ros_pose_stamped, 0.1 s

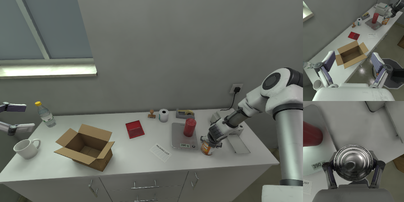R 507 -497 68, 28 -26 -93, -66 -75 1, 77. L 549 276 457, 46 -68 -58, -87 -48 -12, 96. Camera 139 -24 764, 76 -22 -61, -27 -96 0
right_pose: {position: {x: 0.5067, y: -0.4973, z: 0.0684}, orientation: {x: 0.917, y: -0.348, z: 0.180, w: 0.071}}
right_gripper: {position: 0.0774}
left_pose: {position: {x: 0.5490, y: 0.2764, z: 0.4568}, orientation: {x: 0.751, y: -0.474, z: 0.421, w: 0.186}}
left_gripper: {position: 0.0960}

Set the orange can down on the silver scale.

right_pose: {position: {x: 0.5060, y: -0.4970, z: 0.0692}, orientation: {x: 0.917, y: -0.348, z: 0.179, w: 0.072}}
right_gripper: {position: 0.0960}
left_pose: {position: {x: 0.5490, y: 0.2765, z: 0.4568}, orientation: {x: 0.750, y: -0.474, z: 0.422, w: 0.186}}
